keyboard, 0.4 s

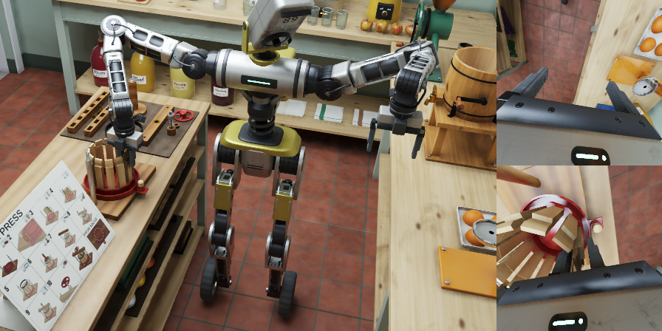R -353 1134 1509, 0 100 0, 95 0 -31, 28. L 440 846 1233, 0 100 0, 98 0 -21, 110. Base. Camera 1273, 3 60 80, 100 -5 0

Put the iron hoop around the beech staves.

R> d5 r57 w3 e1
